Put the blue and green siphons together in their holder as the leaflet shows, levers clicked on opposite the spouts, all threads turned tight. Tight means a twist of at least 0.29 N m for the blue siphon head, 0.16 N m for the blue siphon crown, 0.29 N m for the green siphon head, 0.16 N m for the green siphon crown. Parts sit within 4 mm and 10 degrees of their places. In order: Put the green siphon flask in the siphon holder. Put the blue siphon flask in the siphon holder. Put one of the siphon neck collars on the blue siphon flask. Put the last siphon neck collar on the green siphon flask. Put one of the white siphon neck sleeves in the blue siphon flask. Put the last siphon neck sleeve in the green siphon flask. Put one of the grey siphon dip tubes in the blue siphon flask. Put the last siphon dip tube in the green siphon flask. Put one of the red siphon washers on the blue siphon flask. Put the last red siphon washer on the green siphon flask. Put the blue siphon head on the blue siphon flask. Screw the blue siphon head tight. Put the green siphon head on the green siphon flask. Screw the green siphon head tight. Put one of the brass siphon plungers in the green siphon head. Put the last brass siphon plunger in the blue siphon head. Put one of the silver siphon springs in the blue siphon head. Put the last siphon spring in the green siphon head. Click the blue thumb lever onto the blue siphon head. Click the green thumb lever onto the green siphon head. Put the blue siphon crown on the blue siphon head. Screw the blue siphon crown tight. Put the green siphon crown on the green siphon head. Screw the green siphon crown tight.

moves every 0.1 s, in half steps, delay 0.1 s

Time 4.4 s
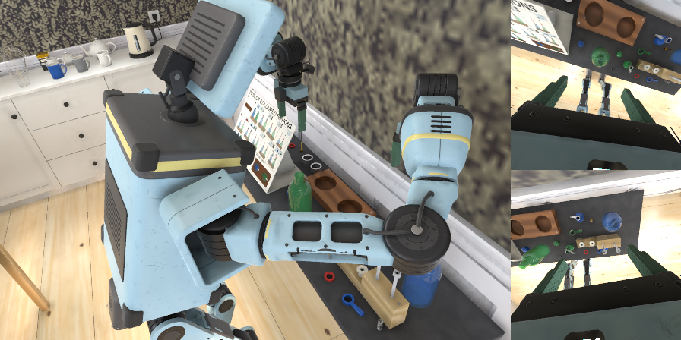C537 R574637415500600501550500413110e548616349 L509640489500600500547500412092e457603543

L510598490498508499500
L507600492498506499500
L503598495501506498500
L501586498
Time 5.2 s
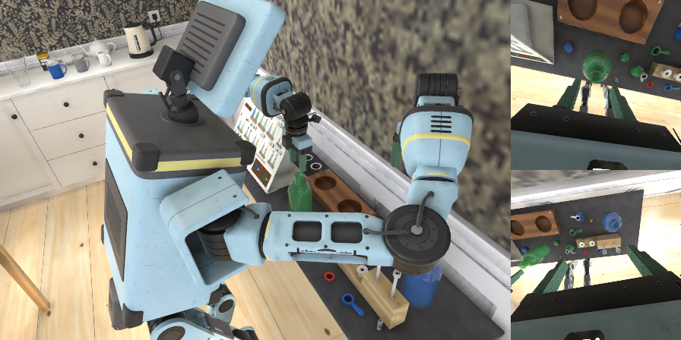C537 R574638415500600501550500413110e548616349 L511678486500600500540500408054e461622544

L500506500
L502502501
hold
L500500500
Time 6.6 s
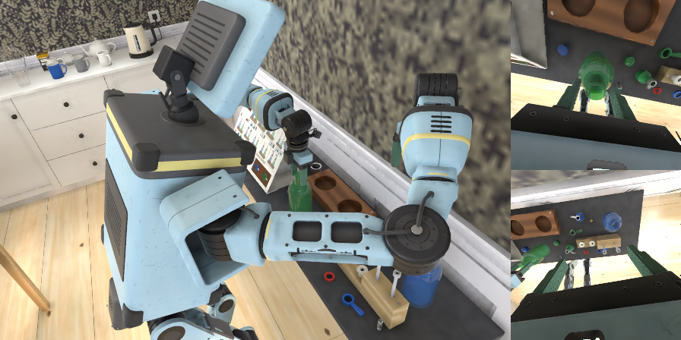C537 R574637415500600501550500413110e548616349 L512692486500600500540500408054e461630543

L500508500e500496500
hold
hold
hold
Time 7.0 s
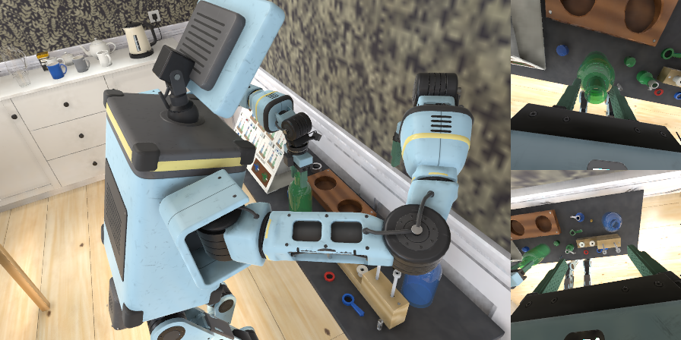C537 R574637415500600501550500413110e547616349 L512693486500600500540500408054e461630543

L500500500500500500460
L500500500500500500460
L500500500500500500460
L500500500500500500465
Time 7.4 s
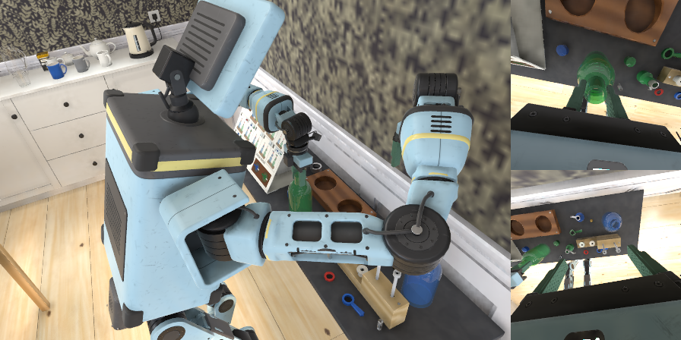C537 R574637415500600501550500413110e548616349 L512693486500600500540500408034e461630543

hold
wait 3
L501488498
L503470499
L513442498
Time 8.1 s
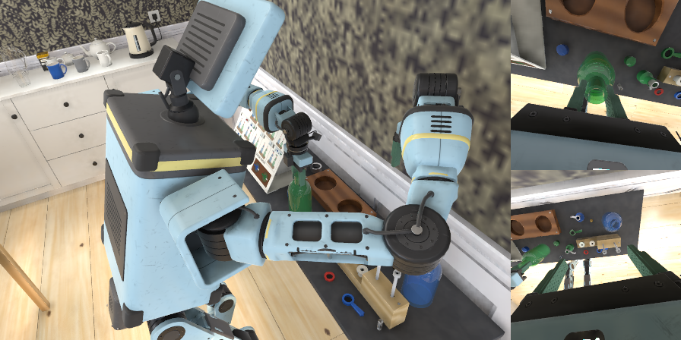C537 R574638415500600501550500413110e548616349 L512692486500600500540500408034e461630543

L527418497
L549414495
L566422496
L581436495
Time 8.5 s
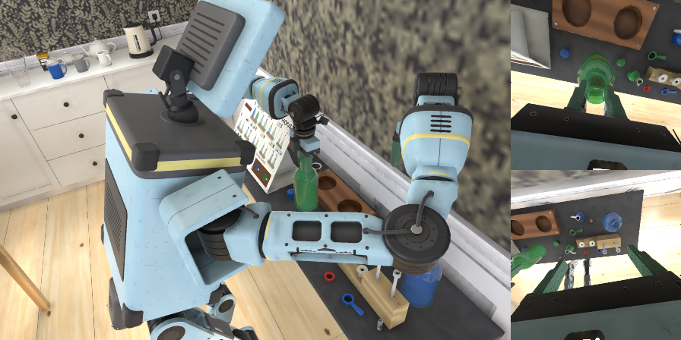C537 R574637415500600501550500413110e547616349 L519677485499600500540500408034e464623540

L591446493
L595458493
L597468494502500497500
L594488495
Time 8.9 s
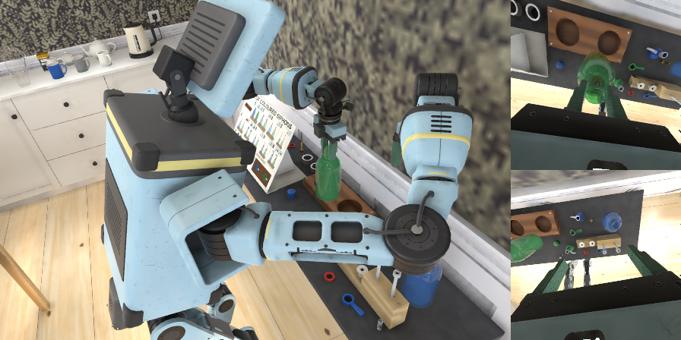C537 R574637415500600500550500413110e548616349 L538667484499600500540500408034e474617529

L588510494
L562538496
L533554498
L512546502
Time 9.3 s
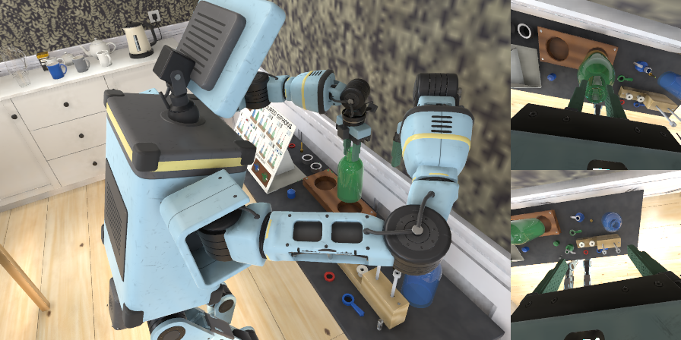C537 R574638415500600501550500413110e548616349 L554672482500600500540500408033e483619513

L503530504
L499512502
L498506499
hold
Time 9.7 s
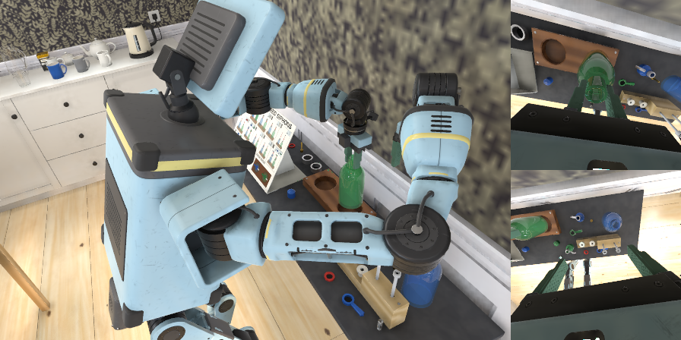C537 R574637415500600501550500413110e547616349 L555678483500600500540500408033e483623511

hold
hold
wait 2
L499508497
L498522495499500502500
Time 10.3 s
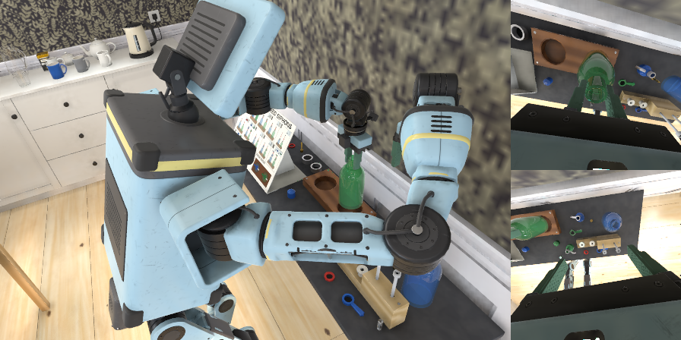C537 R574637415500600501550500413110e548616349 L555678483500600500540500408034e483623511

L497528496
L499526497
L500530500
L500532500
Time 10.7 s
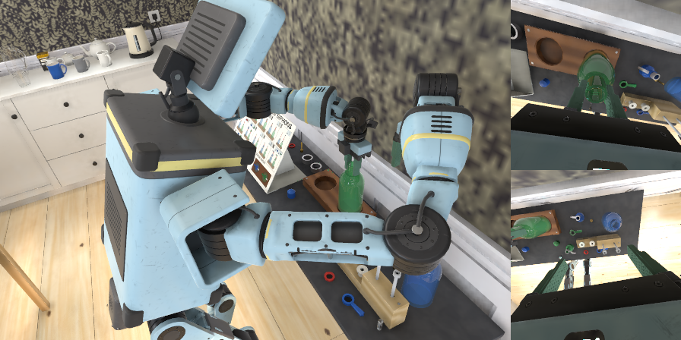C537 R574638415500600501550500413110e548616349 L555685482500600500540500408034e483626510

L498528499
L498518499
hold
hold
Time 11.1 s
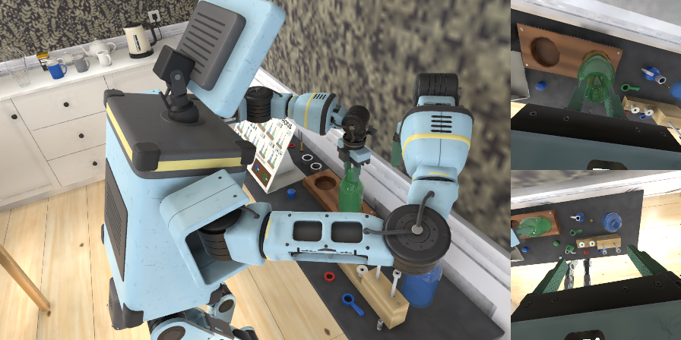C537 R574637415500600501550500413110e548616349 L555691482500600500540500408034e483630510

L500498500
hold
L500502500500500500514
hold
hold
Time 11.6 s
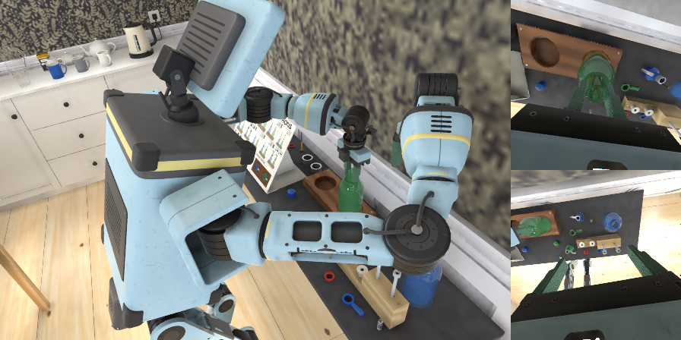C537 R574637415500600501550500413110e547616349 L555691482499600499540500408039e483630509

hold
hold
hold
R495506488498502499500 L500486500
R492514473498506499500e488492464 L500468500
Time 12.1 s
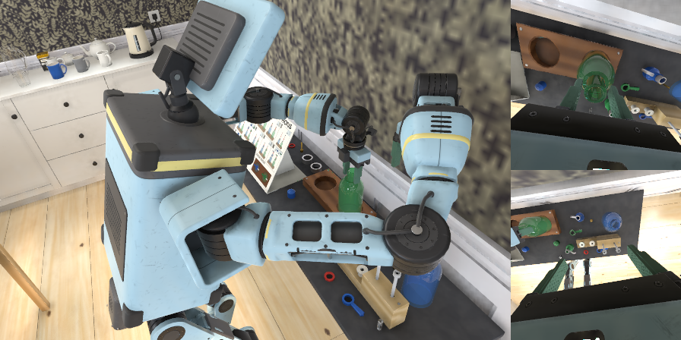C537 R574638415500600500550500413110e548616349 L555691482499600500540500408048e483630509

R485528448500514500500e474484431 L498442499
R479540427500524500500e464484413 L492422498500496500500
R474546415500532500500e458504410 L472416496500488500500
R473550412502536501500e452520409 L449420497500482500500
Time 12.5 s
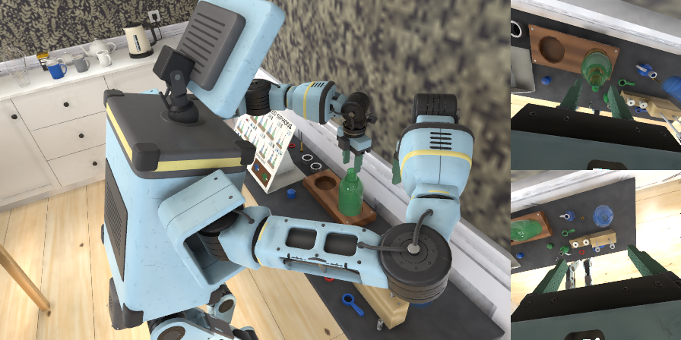C537 R570645402501600499538499407110e543614337 L554678482500600500542500409048e483624511

R473552412500536500500 L429434497500478500500
R474550410499536502500 L416446495500476500500
R473550409499536502500 L405462493499474502500e458472564
R473550409500534500500 L401470493499474502500
